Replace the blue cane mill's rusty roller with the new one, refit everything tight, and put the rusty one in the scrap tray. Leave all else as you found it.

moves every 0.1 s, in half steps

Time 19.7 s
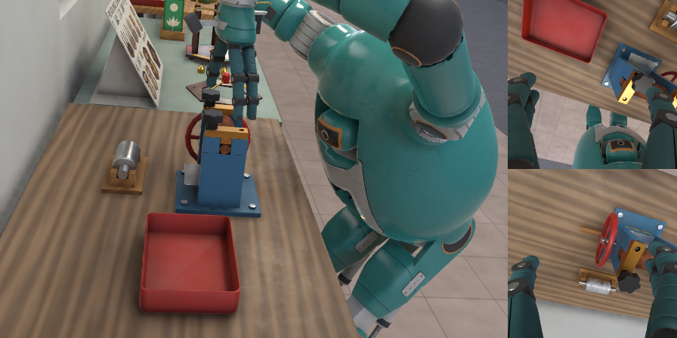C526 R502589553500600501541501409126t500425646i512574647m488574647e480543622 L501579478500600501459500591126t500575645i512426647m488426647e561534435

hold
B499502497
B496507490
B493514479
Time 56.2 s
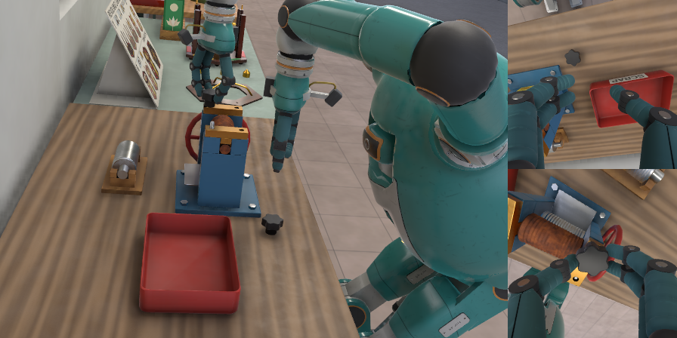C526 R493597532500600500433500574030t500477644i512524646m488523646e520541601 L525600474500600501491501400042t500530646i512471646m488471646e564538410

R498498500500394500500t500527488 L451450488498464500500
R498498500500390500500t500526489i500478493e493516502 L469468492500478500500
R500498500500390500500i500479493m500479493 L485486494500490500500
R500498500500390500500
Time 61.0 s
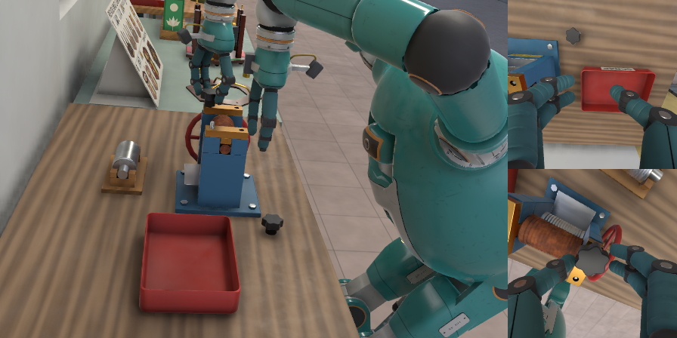C526 R493597532500600500440500580040t500471645i512528646m488528647e523536600 L517592472500600500510500400042t500530646i512471646m488471646e562536412

R500500500500570500500t500499500i500496500m500495500
Ri500496500m500496500
Ri500496501m500499500
R500500500500500500500t500507499i500497500m500495499
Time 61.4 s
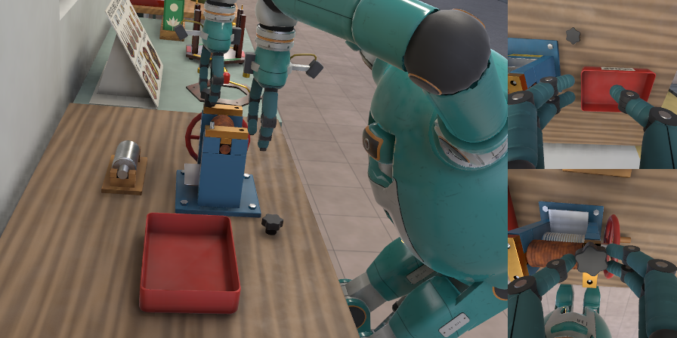C526 R493597532500600500478500597036t500471645i512524646m488524647e523534600 L517592472500600500510500400042t500530646i512471646m488471646e562536412

Rt500520493i500488496m500486495
Rt500531487i500479492m500477491
Ri500479491m500477491
Rt500528488i500479492m500478492
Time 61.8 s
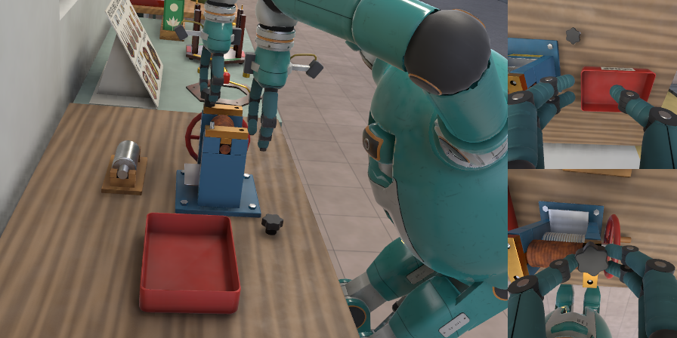C526 R493597532500600500478500598030t500476645i512522646m488522646e523534600 L517592472500600500510500400042t500530646i512471646m488471646e562536412

R498498500500484500500t500526490i500480493m500479493e502498500
R498498500500440500500t500525490i500481493m500480493
R498498500500402500500m500481493e491516504
R498498500500384500500t500523491i500482494
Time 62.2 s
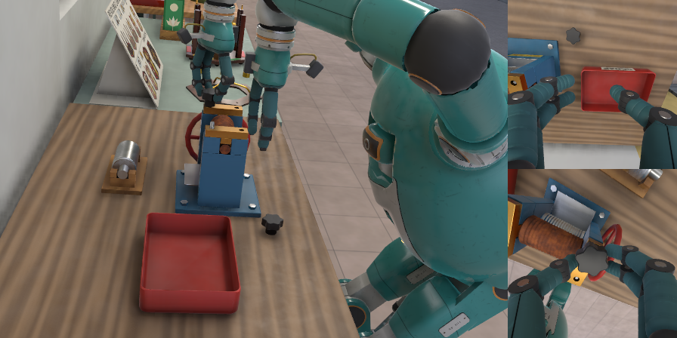C526 R493597532500600500433500574030t500476645i512522646m488522646e522536600 L517592472500600500510500400042t500530646i512471646m488471646e562536412

R500500498500382500500m500481494
R501500496500382500500m500482494e489520502
R501498496500382500500t500522492i500483494
R501498496500382500500
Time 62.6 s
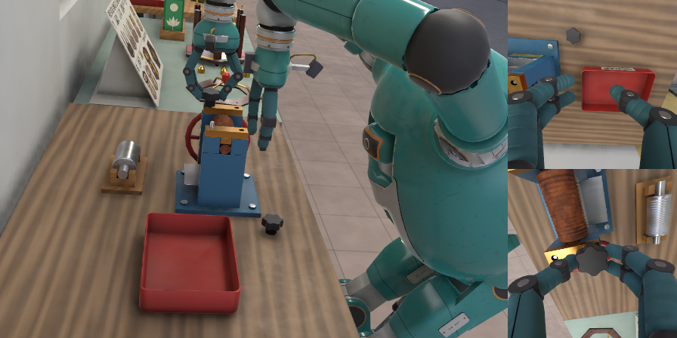C526 R493597532500600501400500494030t500476645i512523646m488522646e520541601 L517592473500600500510500400042t500530646i512471646m488471646e562536412

R503500497500382500500e491520502
R505500497500380500500
R505500495500380500500t500521492e492516498
R505500495500382500500m500482494
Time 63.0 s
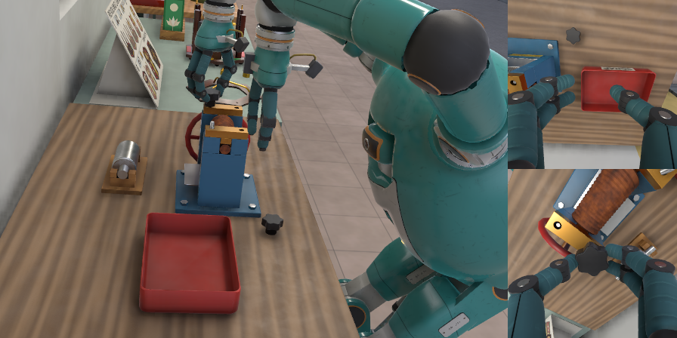C526 R493597532500600501442500419030t500476645i512523646m488522646e518545601 L517592473500600500510500400042t500530646i512471646m488471646e562536412

R507500498500382500500
R507500498500380500500e494516501
R507500498500382500500
R508500500500380500500
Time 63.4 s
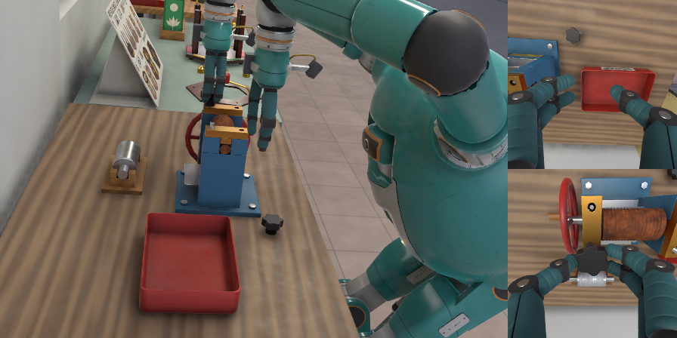C526 R493597532499600500526500403030t500476645i512523646m488522646e516549602 L517592472500600500510500400042t500530646i512471646m488471646e562536412

R508500500500380500500e494516501
R508500502502380499500e496510499
R508500502502382500500e495512497
R507500504502382500500i500484495m500483494e494516499
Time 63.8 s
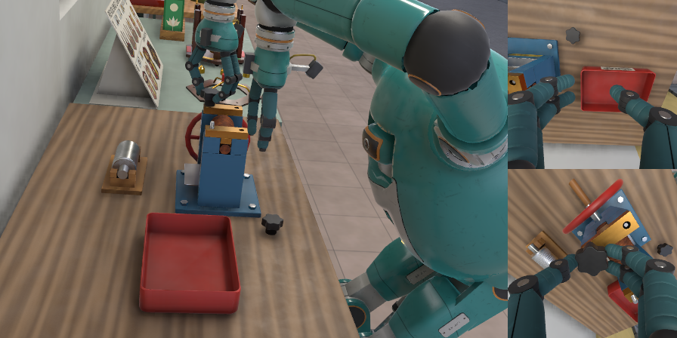C526 R493597532499600500586501450030t500475645i512522646m488522646e515553601 L517592472500600500510500401042t500530646i512471646m488471646e562536412

R505500503500380500500e494516499
R505500503500382500500
R503500505502382500500t500514496i500490497m500489497
R503500505502382500500t500503499i500498499m500497499e495512495
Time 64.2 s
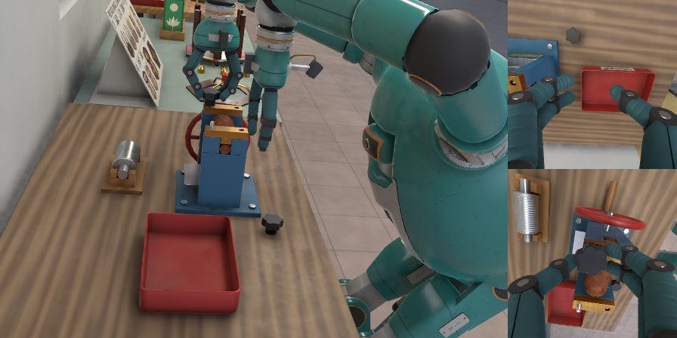C526 R493597532500600499593501536030t500475645i512522646m488522646e514557601 L517592472500600500510500401042t500530646i512471646m488471646e562536412

R501500504502396500500t500499500i500501500m500501500
R501500504500440500500t500498500i500503500m500503500
R501500502500496500500t500498500i500504500m500504500
R502502500500556500500t500497500i500504500m500504500
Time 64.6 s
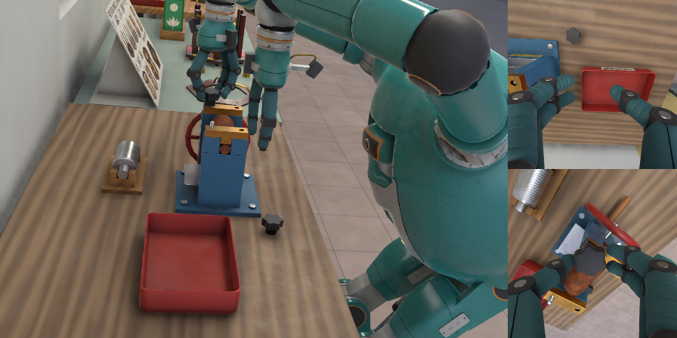C526 R493597532500600500573500568038t500471645i512526646m488525646e513558601 L517592472500600500510500400042t500530646i512471646m488471646e562536412

R502500500500598498500e504486501
R500500500500614498500t500499499
R500500500500618500500t500500499e506480501
R500500498500618500500i500501500m500501500
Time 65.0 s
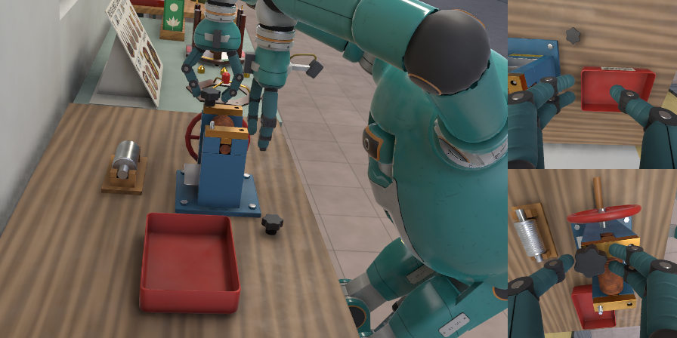C526 R493597532500600500599500490042t500469645i512527646m488527646e514555602 L517592472500600500510500400042t500530646i512471646m488471646e562536412

R500498498500618500500t500501500i500502500m500502500
R500500498500616498500t500500501m500502500e506482499
R500500500500616498500m500502500
R500500500500616500500
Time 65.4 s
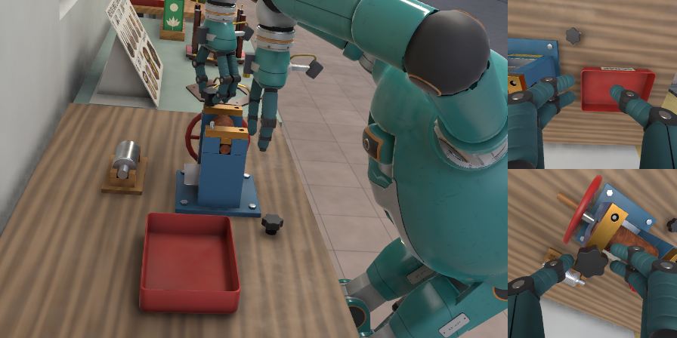C526 R493597532500600501556500417043t500469645i512529646m488529646e516551601 L517592472500600500510500400042t500530646i512471646m488471646e562536412

R498500500500618500500e506482499
R500500500498618500500
R500500500498618500500e508480502
R500500500500616498500
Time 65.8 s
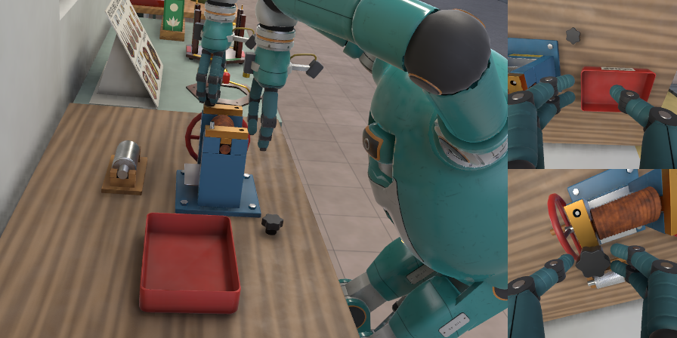C526 R493597532500600500481500402044t500469645i512529646m488530646e517548602 L517592472500600500510500401042t500530646i512471646m488471646e562536412

R500498500500616498500
R500500500500616500500e508482500
R500500500500616500500
R500500500500616500500e512476501
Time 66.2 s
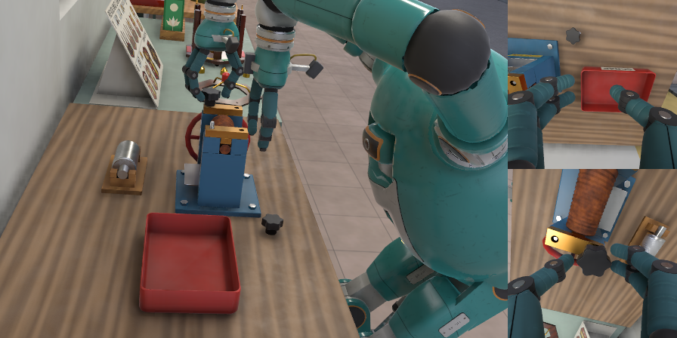C526 R493597532500600500408500461044t500469645i512529646m488530646e519544601 L517592472500600500510500400042t500530646i512471646m488471646e562536412

R498500500500618500500
R500500500500618500500
R500500500498616500500e511478498
R500500500498616500500
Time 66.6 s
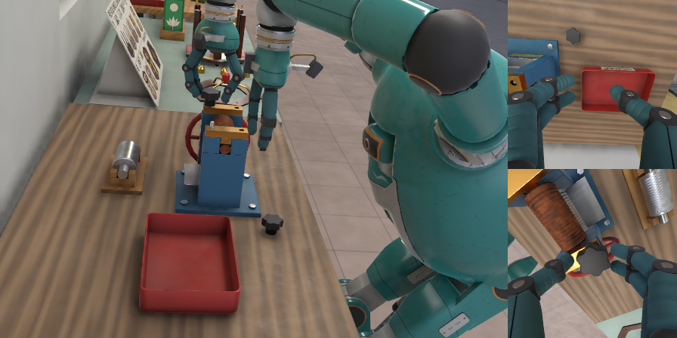C526 R493597532500600500407500537044t500469645i512529646m488530646e521539601 L517592472500600500510500401042t500530646i512471646m488471646e562536412

R500498500500618500500t500505500i500496500m500495500
R500500500500616498500e512478493
R500500500500602500500t500505500i500496500
R500500500500558500500t500505500i500496500m500495500
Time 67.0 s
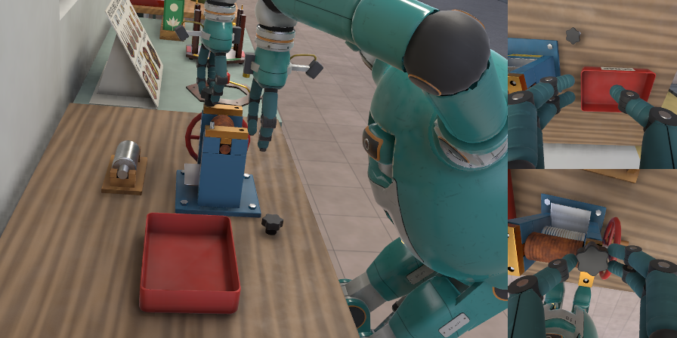C526 R493597532500600500466500594036t500473646i512526646m488526646e523535600 L517592472500600500510500400042t500530646i512471646m488471646e562536412

R500500500500518500500i500496500
R500500500i500499500m500498500
R500500500500486500500t500514495i500490497m500490497
R500500500500442500500t500525489i500482494m500482493
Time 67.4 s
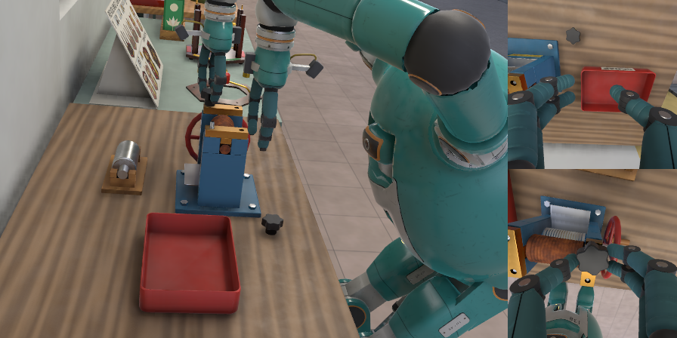C526 R493597532500600500464500593031t500476645i512524646m488524646e523535600 L517592472500600500510500400042t500530646i512471646m488471646e562536412

R500500500500402500500i500481494m500481493e490518506
R500500500500384500500m500482494
R500498500500382500500t500522491e491518504
R498498500500384500500m500483495
